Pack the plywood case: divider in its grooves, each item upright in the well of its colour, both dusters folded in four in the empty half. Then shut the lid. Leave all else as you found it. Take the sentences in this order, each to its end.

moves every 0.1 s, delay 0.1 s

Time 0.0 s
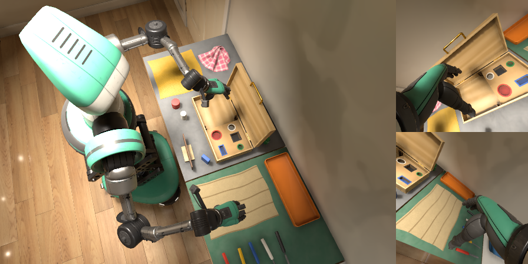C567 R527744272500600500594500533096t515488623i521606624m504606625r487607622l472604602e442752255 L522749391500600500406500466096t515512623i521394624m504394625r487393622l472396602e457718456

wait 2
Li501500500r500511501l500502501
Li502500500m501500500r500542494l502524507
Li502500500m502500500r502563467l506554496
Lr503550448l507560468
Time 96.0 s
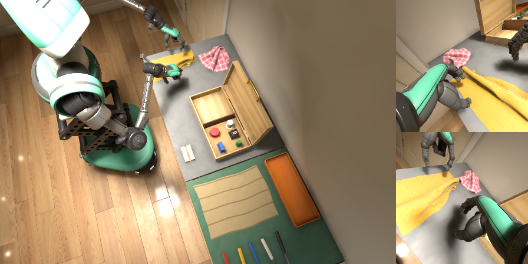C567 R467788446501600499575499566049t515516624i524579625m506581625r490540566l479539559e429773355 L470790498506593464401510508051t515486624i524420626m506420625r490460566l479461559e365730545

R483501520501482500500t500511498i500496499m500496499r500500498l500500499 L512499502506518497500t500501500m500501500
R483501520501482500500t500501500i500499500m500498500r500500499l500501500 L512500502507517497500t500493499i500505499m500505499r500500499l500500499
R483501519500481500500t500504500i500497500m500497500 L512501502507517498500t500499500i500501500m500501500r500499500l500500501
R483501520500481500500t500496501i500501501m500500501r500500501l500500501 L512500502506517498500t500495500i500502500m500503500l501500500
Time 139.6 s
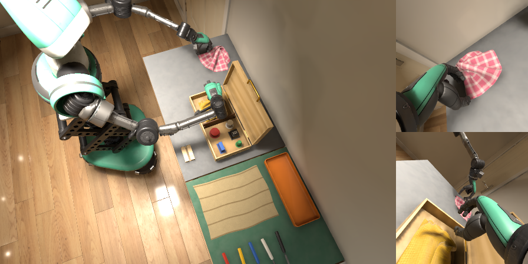C567 R519781417508591542470462588034t515522624i524571625m506571625r490541566l479539559e448754355 L509793495500600500410500456044t515483624i524424625m506424625r490459565l479461560e408732516

L499522501500502500500
L499519500
L500515500
L499509500
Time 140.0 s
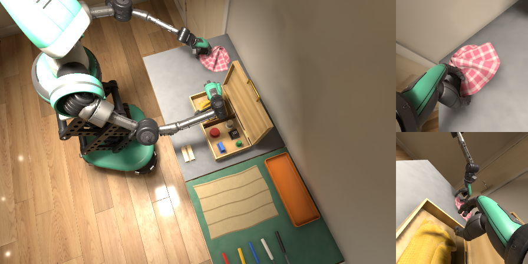C567 R519781417508591542470462588034t515522624i524571625m506571625r490541566l479539559e448754355 L509802495500600500409500458044t515483624i524424625m506424625r490459565l479461560e408737515

L499506500
L499505500
L499504500
hold
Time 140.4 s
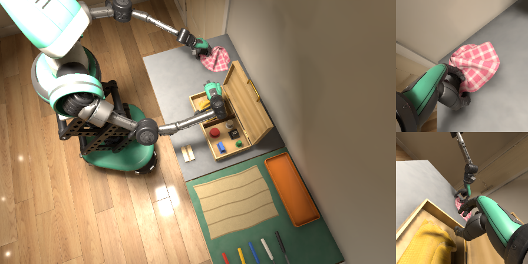C567 R519781417508590542470462588034t515522624i524571625m506571625r490541566l479539559e448754355 L509803495501600500409501458044t515483624i524424625m506424625r490459565l479461560e408737514

Lt500497500i500502500m501502500
L499503500t500495500i500504500m500504500
hold
Lt500495500i500505500m500504500
Lt500495500i500505500m500504500
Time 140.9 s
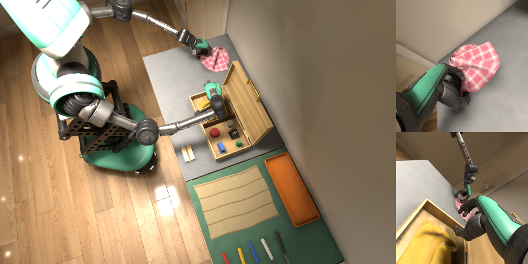C567 R519781417508591542470462588034t515522624i524571625m506571625r490541566l479539559e448754355 L509803495501600500409501458040t515481624i524425625m506427625r490459565l479461560e408737514

L499502500i500505500m500504500
Lt500496500i500505500m500504500
Lt500496500i500506500m500504500
Lt500496500i500506500m500505500
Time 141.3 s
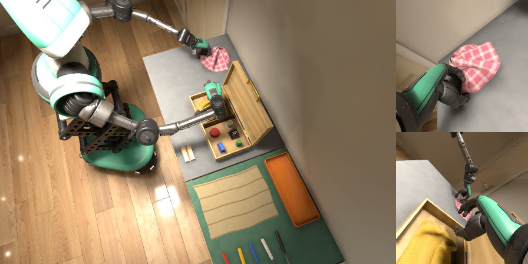C567 R519781417508591542470462588034t515522624i524571625m506571625r490541566l479539559e448754355 L509803495501600500409501458033t515476624i524427626m506430625r490459565l479461560e408737514

Lt500496500i500507500m500505500
L498503499t500496500i500508499m500505500
Lt500496500i499506499m500505500
Lt500496500i499502499m500505500
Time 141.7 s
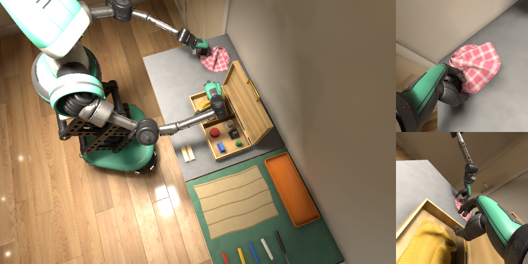C567 R519781417508591542470462588034t515522624i524571625m506571625r490541566l479539559e448754355 L509803496501600500409501458023t515471624i524432626m506435625r490459565l479461560e408737514

Lt500496500m500506500
Lt500496500m500501500
Lt500496500
Lt500496500
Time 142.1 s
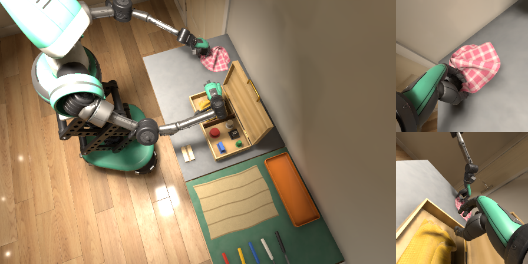C567 R519781417508591542470462588034t515522624i524571625m506571625r490541566l479539559e448754355 L509803496501600500409501458016t515466624i523434625m506437626r490459565l479461560e408737514

Lt500496500
Lt500496500
Lt500496500
Lt500496500
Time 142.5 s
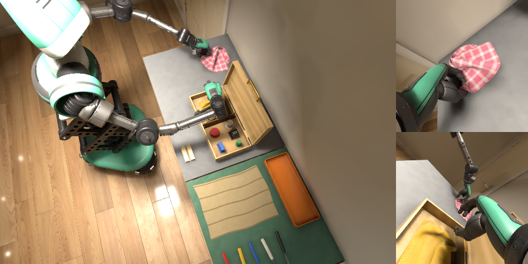C567 R519781417508591542470462588034t515522624i524571625m506571625r490541566l479539559e448754355 L509803495501600500409501458012t515462624i524433625m506436626r490459565l479461560e408737514

Lt500495500
Lt500495500
hold
Lt500496500
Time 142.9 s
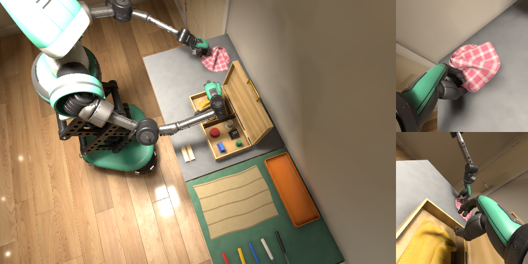C567 R519781417508591542470462588034t515522624i524571625m506571625r490541566l479539559e448754355 L509803495501600500409501458007t515457625i524433625m506436626r490459565l479461560e408737514

Lt501489495i499506499m500507497r500500499l500500499
Lt502475488i498514496m500515494r500500497l500500497
Lt504467482i498519494m499519492
Lt503471484r500500497l501499497
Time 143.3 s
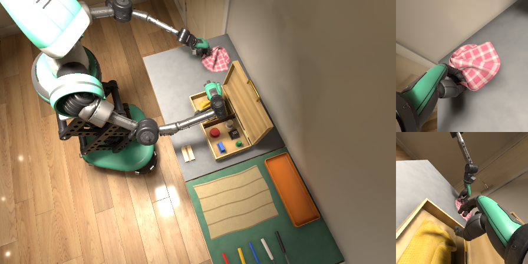C567 R519781417508591542470462588034t515522624i524571625m506571625r490541566l479539559e448754355 L509803495501600500409501458000t516450623i523435625m506439624r490459564l479461558e408737514

Lr500500497l501499497
hold
Lr500500497l500500498
Ll500500498
